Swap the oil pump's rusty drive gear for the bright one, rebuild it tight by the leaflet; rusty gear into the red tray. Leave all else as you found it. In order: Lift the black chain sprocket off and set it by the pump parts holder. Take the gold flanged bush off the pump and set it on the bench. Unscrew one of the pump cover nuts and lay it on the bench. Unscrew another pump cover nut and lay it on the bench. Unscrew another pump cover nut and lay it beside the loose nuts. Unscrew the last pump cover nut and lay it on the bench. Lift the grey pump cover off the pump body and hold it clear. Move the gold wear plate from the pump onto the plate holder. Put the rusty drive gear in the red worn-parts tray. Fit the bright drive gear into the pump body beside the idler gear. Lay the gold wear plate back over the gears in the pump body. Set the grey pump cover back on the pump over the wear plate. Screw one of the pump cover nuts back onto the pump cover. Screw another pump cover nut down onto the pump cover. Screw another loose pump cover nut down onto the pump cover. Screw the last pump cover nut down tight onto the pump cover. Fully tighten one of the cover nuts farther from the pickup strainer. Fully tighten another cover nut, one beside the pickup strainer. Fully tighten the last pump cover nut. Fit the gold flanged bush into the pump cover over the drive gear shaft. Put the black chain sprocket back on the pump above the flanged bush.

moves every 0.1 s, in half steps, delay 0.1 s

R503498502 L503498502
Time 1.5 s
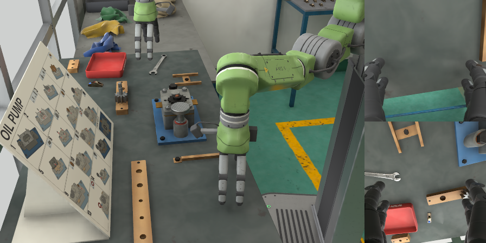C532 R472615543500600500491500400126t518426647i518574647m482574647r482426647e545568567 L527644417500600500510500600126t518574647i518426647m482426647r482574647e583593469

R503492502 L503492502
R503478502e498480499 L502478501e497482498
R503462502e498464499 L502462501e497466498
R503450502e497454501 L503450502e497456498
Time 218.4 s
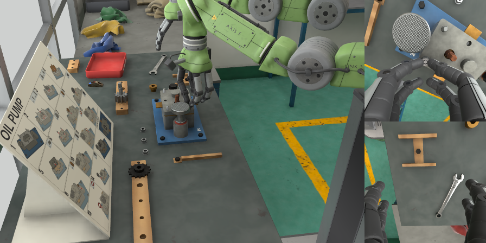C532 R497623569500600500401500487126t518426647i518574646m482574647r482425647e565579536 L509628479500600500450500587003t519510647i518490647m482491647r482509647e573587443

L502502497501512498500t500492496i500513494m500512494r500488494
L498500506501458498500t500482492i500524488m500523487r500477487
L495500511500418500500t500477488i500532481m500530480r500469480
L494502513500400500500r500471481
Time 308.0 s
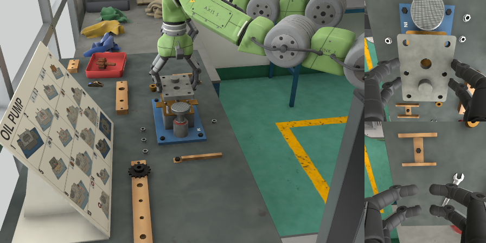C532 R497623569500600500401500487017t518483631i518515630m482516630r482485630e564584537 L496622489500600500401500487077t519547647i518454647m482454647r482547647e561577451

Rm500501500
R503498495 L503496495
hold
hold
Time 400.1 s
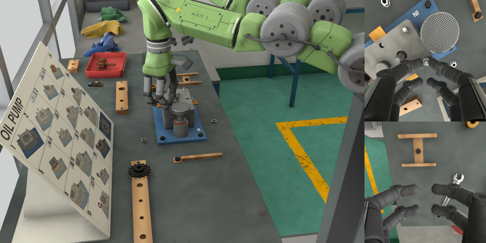C532 R497623569500600500401500487018t518483631i518517630m482517630r482483630e564584537 L486628476501600500474500403006t519512647i518490647m482491647r482509647e557567445

L502500489499442502500t500498499i500502499m500502499r500498499
L502500497499488502500t500492497i500509496m500509496r500491496
L504500505500540500500i500509496
L505500511500582500500i500509496m500509496r500491496
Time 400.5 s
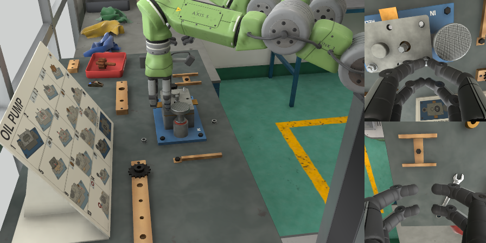C532 R497623569500600500401500487018t518483631i518517630m482517630r482483630e564584537 L486628475500600499494499400000t519508646i518493646m482494646r482506646e557567445

L507502512500600500500t500496498r500491496
L509502511500604500500t499495498i500510496m500510496r500490496
L513502509500604500500t499494498i500511495m500511495r500489495
L513502506502596501500t499493497r500488494
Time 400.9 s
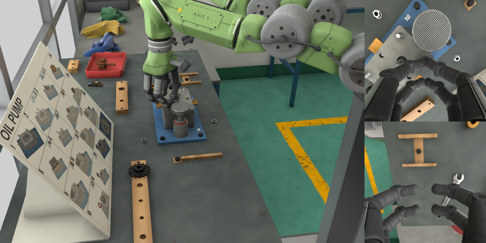C532 R497623569500600500401500487018t518483631i518517630m482517630r482483630e564584537 L487628478500600499424500435000t519507645i518493646m482494646r482506646e557571446

L508500503502560501500t500496498i500508496m500507496r500492496
L503500499500514500500t500501500i500501499m500500499r500500499
L495500497500460500500t500505501i500496500m500495500r500506500
L491498492500420500500t500506502i500495501m500495501r500506501
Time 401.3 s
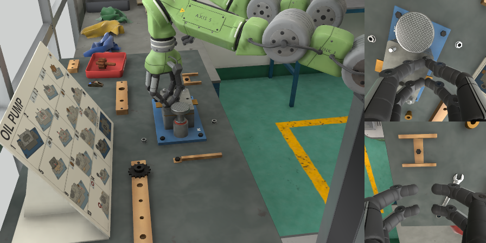C532 R497623569500600500401500487018t518483631i518517630m482517630r482483630e564584537 L488628479500600499412500452000t518507645i518493646m482493646r482506646e558572446

L492498487502402501500i500494501
L494498484502398501500t500499501i500502501m500502501r500498501
L497500483500398500500t500495500i500505500m500505500r500495500
L501500484500406500500t500499500r500494500
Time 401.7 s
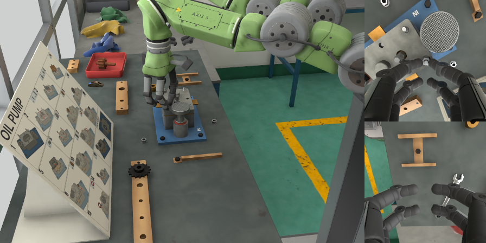C532 R497623569500600500401500487018t518483631i518517630m482517630r482483630e564584537 L485628476500600500474500403005t518511647i518490647m482491647r482509647e557567445

L502500489500442500500t500496498i500506497m500505497r500494497
L502502497500488500500t500494497i500508496m500508496r500492496
L504502505500540500500t500493497i500509496m500509496r500492496
L505500511500582500500t500494498i500509497r500492497
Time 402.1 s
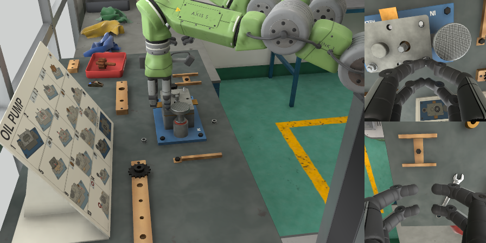C532 R497623569500600500401500487018t518483631i518517630m482517630r482483630e564584537 L486628475500600500488500401000t518507646i518493646m482494646r482506646e557567445

L508500513500600500500i500508497
L511502512502604501500t500494498i500510496m500509496r500491496
L513502509502606501500t500493497i500511495m500511495r500489495
L514502507500598500500
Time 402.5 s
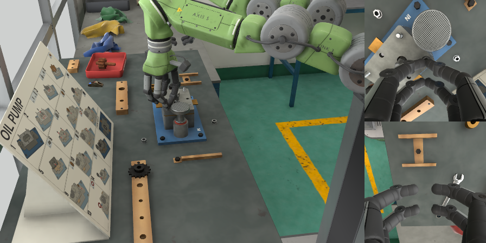C532 R497623569500600500401500487018t518483631i518517630m482517630r482483630e564584537 L487628478500600500424500435000t519507646i518493646m482494646r482506646e557571446

L509502504500560500500t500496498i500508496m500507496r500493496
L504500501500514500500t500501500i500501499m500500499r500500499
L498500496502462501500t500505501i500496500m500494500r500506500
L491500492502422501500t500506501i500495500m500494501r500506501
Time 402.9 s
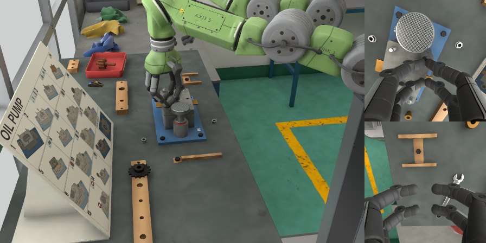C532 R497623569500600500401500487018t518483631i518517630m482517630r482483630e564584537 L488628479500600499413500451000t519507646i518493646m482493646r482507646e558572446

L491498489500402500500i500495501
L493498486500398500500t500502501i500502501m500501501r500498501
L497500483500398500500m500504500r500495500
L500500483499404502500i500505500m500505500
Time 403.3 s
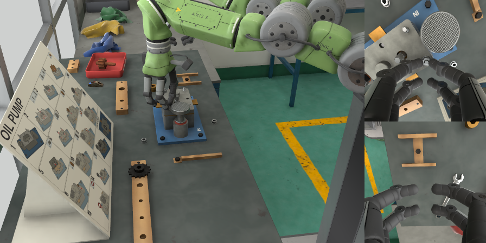C532 R497623569500600500401500487018t518483631i518517630m482517630r482483630e564584537 L486628476501600500465500406007t519512647i518489647m482489647r482510647e557568446

L501500488499440502500i500501500m500505500r500495500
L502500494502478501500t500495498i500507497m500505498r500495498
Lt500493497i500510495m500507496r500492496
L502500497500500500500t500493498i500511496m500508496r500491496
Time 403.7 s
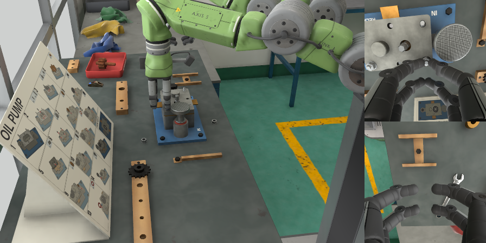C532 R497623569500600500401500487018t518483631i518517630m482517630r482483630e564584537 L485628475500600500501500400002t519510646i518492647m482493647r482506647e557567445

Lt500495498i500509496r500491496
Lt500495498i500511496m500509496r500491496
L504502498500502500500t500494498i500512495m500511496r500489495
L503502499500512500500m500510495r500490495
L504502505500546500500t500494498i500513494m500511495r500488495
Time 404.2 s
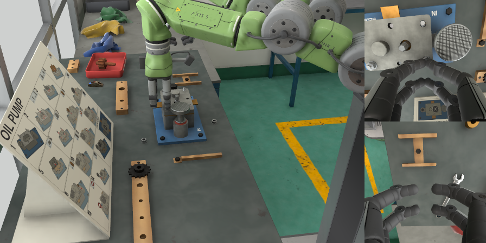C532 R497623569500600500401500487018t518483631i518517630m482517630r482483630e564584537 L485628475500600500501500400000t519508645i518494646m482494646r482505646e557567445

L506502509500582500500t499493497i500514493m500513494r500487494
L509502511500600500500t499492496i500515492m500514493r500486493
L511502512500604500500i500517492m500515493r500485492
L513502509500606500500t500491495i500518491m500516492r500483491
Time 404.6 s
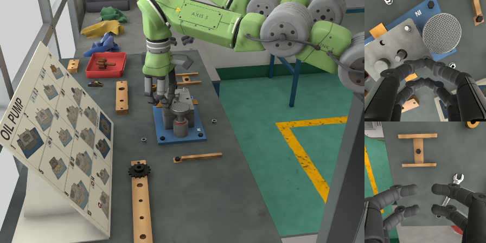C532 R497623569500600500401500487018t518483631i518517630m482517630r482483630e564584537 L486628477501600500454500411000t519507646i518493647m482494646r482505646e557569446

L514502507502598501500i500518490
L509500504502560501500t500494497i500513493m500511494r500489494
L503500499500514500500t500500499i500503497m500502498r500499498
L496500495500462500500t500504502i500495500m500495501r500506501
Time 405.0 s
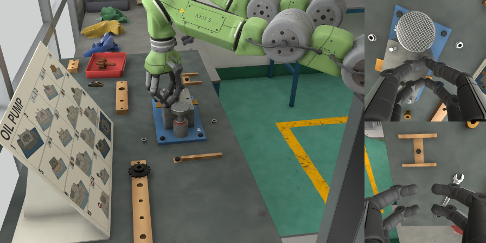C532 R497623569500600500401500487018t518483631i518517630m482517630r482483630e564584537 L488628479500600500410500456000t519507645i518494647m482494646r482505646e558572447

L491500492500420500500t500505502i500494500m500494501r500507501
L492498487501402503500t500506502i500494501
L494498484501398503500t500502501i500502501m500502501r500498501
L497500483500398500500m500505500r500495500
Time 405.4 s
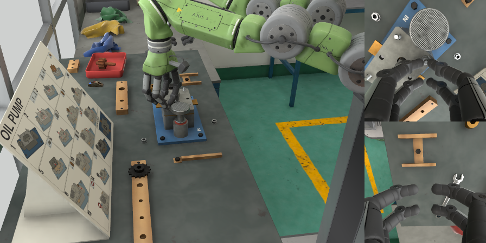C532 R497623569500600500401500487018t518483631i518517630m482517630r482483630e564584537 L486628477500600500448500415008t519512647i518488647m482489647r482511647e557569446

L498500484499404497500t500499500i500505500
L500502490500442490500t500498499i500502499m500502499r500498499
L498504496500488483500t500493497i500509496m500508496r500492496
L499502504500542493500
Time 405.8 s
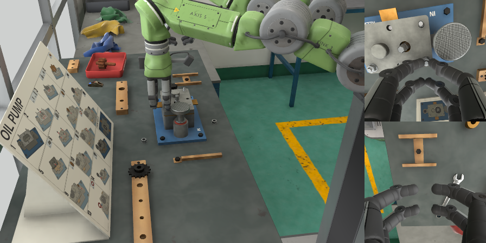C532 R497623569500600500401500487018t518483631i518517630m482517630r482483630e564584537 L486629475505600500499500400004t519511647i518491647m482493647r482507647e553566446

L505498511501582506500t500494498r500492497
L514498512503600509500t500495499i500508497m500508497r500492497
L518500510503604509500t500495498i500510496m500509496r500490496
L517500507506604506500t500494498i500511495m500511496r500489495
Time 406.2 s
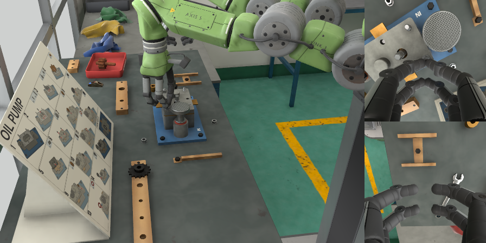C532 R497623569500600500401500487018t518483631i518517630m482517630r482483630e564584537 L486628478503600498445500416000t519508646i518493646m482494646r482506646e556571447

L515502506505598503500t500493497i500513494m500512495r500488494
L511502502502562501500t500492496i500514493m500513493r500487493
L504502501500524500500t499491496i500516492m500514493r500486493
Li500517491m500515492r500485492
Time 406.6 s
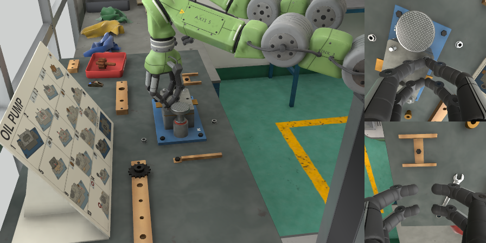C532 R497623569500600500401500487018t518483631i518517630m482517630r482483630e564584537 L488628479500600500410500457000t519508646i518492646m482494646r482505646e558574447

Lt499490495i500518490m500516491r500483491e496544502
Lt500489495i500520490m500517491r500482491
Lt500488494i500521489m500519490r500481490
L501500498500500500500i500522488m500520489r500480489
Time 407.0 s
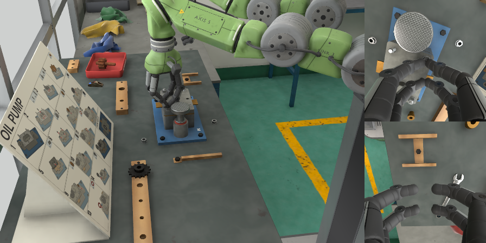C532 R497623569500600500401500487018t518483631i518517630m482517630r482483630e564584537 L488628479501600500409500458000t518507645i518492647m482495645r482505646e557574447

Lt500487493i500523487m500521488r500479488
Lt500486492i500524486m500522487r500478487
Lt500485492i500525485m500523487r500477486
Li500526485m500523486
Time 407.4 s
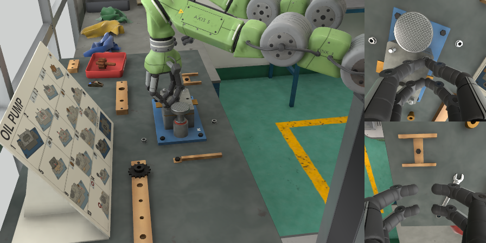C532 R497623569500600500401500487018t518483631i518517630m482517630r482483630e564584537 L488628479501600499409501458000t518507645i518492647m482495645r482505646e557574447

Lt500491496i500521489m500517490r500483490
Lt500501500i500506496m500503497r500497497
Lt500510502i500494500m500490501r500511501
Lt500513502i500491500m500487501r500513501
Lt500513503
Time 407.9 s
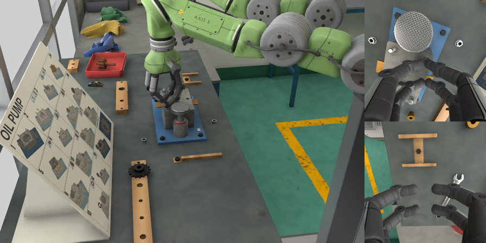C532 R497623569500600500401500487018t518483631i518517630m482517630r482483630e564584537 L488629479501600499409501458006t518512645i518489646m482488645r482512646e557574447

Lt500506501r500506501
Lt500501501m500498501
Lt500499500
L504496498m500501500r500499500
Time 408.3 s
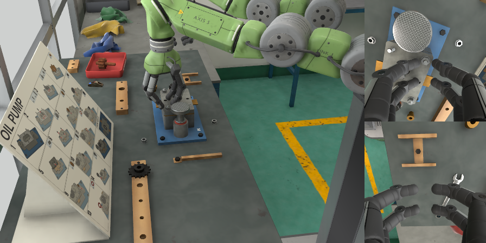C532 R497623569500600500401500487018t518483631i518517630m482517630r482483630e564584537 L488628479501600499409500458018t518517647i518484646m482482646r482518646e557574447

L504496498t500501500i500499500m500499500r500501500
L503490499502500501500t500501500m500499500
L501482498502498501500m500499500r500501500
L497472491500488500500m500501500r500499500
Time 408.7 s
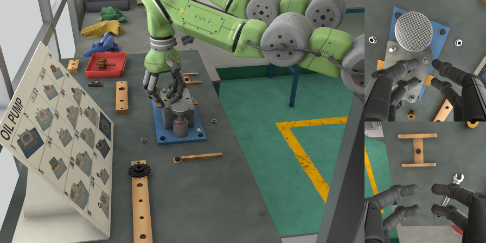C532 R497623569500600500401500487018t518483631i518517630m482517630r482483630e564584537 L488627479500600500409500458019t518518647i518483646m482482647r482518647e558574447

L490468483500472500500r500499500
L478474475500452500500
L468484466500436500500
L460490459500424500500
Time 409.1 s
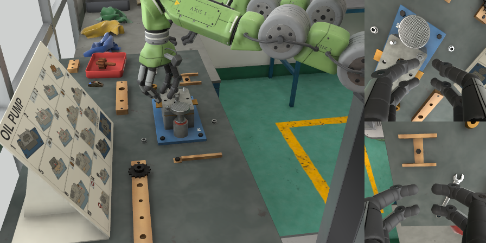C532 R497623569500600500401500487018t518483631i518517630m482517630r482483630e564584537 L483621474500600500428500431019t518518647i518483646m482483646r482518647e554568445

L458498455499416502500
L460502456499414502500
L460504456499416502500
L465516462501428503500
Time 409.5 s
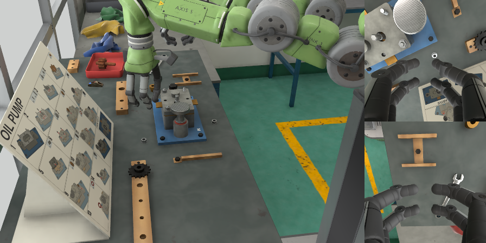C532 R497623569500600500401500487018t518483631i518517630m482517630r482483630e564584537 L474622465501600499481499402019t518518647i518483646m482483646r482518647e547563442

L474532470501442503500
L485554480502462501500
L493568488502480501500
L500570493499492502500
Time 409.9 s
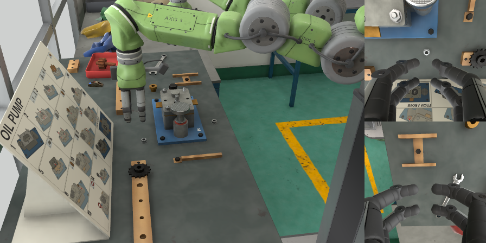C532 R497623569500600500401500487018t518483631i518517630m482517630r482483630e564584537 L469633461501600500512500401019t518518647i518483646m482483646r482518647e544566441

L502560497
L503538499
hold
L504500498
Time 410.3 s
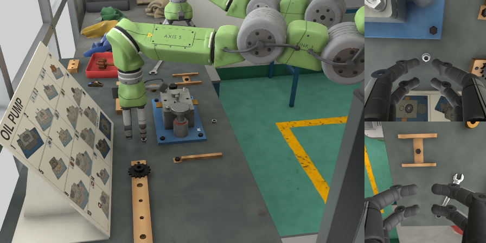C532 R497623569500600500401500487018t518483631i518517630m482517630r482483630e564584537 L469641461500600499513499401019t518518647i518483646m482483646r482518647e543570441

hold
L504500498
L504504498
L503508499502500501500
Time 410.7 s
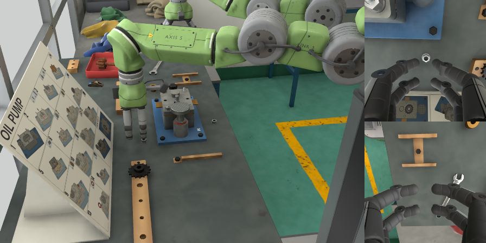C532 R497623569500600500401500487018t518483631i518517630m482517630r482483630e564584537 L469641461500600499513499401019t518518647i518483646m482483646r482518647e544570441

L503512499
L502518497
L502518497
L503514499
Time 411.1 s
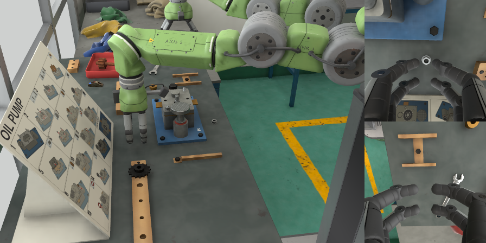C532 R497623569500600500401500487018t518483631i518517630m482517630r482483630e564584537 L469645461500600500513500401019t518518647i518483646m482483646r482518647e544572441

L503508499
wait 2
Lt500498500i500501500m500501500r500499500
Lt500495500i500505500m500505500r500495500
Lt500495500
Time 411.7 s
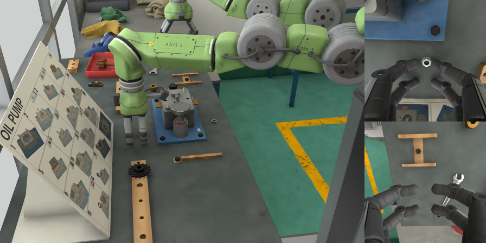C532 R497623569500600500401500487018t518483631i518517630m482517630r482483630e564584537 L469647461500600500513500401018t518517647i518483646m482483646r482517647e544573441

Lt500495500i500505500m500505500r500495500
Lt500495500i500505500m500505500r500495500
Lt500499500i500501500m500505500r500495500
Lm500505500r500495500
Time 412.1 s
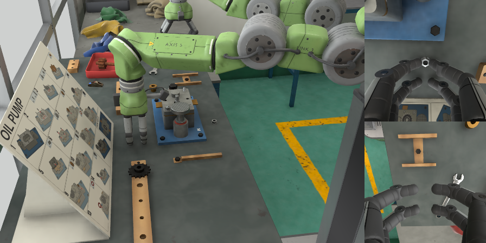C532 R497623569500600500401500487018t518483631i518517630m482517630r482483630e564584537 L469647461500600500513500401009t518513647i518487647m482488647r482512647e544573441

Li500500499m500505500r500495500
Lt500498499i500502499m500503500r500497500
Lt500492497i500511496m500508496r500492496
Lt500486493i500520491m500517490r500483490
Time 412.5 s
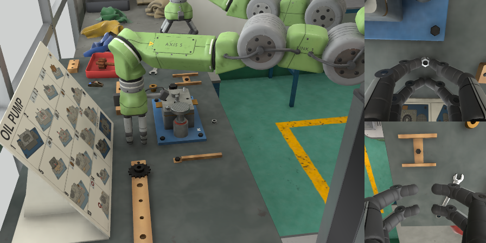C532 R497623569500600500401500487018t518483631i518517630m482517630r482483630e564584537 L469647461500600500513500401010t518513647i518487647m482493647r482507647e543573441

Lt500481490i500527486m500524485r500476485
Lt500485493i500521490m500518490r500481490
Lt500490496i500516493m500517491r500483491
Lt500489495i500517492m500518490r500482490
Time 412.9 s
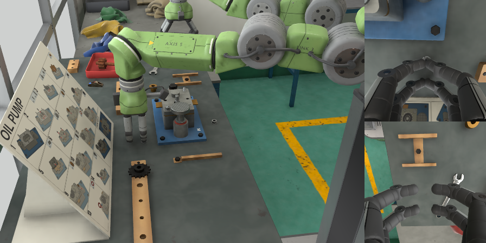C532 R497623569500600500401500487018t518483631i518517630m482517630r482483630e564584537 L469646461500600500513500401000t518507645i518493645m482495645r482505645e543572441

Lt500488494i500518490m500519489r500481489
Lt500487493i500519489m500520488r500480488
Lt500486493i500520489m500521488r500478488
L505498496
L505492496
L504472498
L503452499500502500500
L503432499500504500500
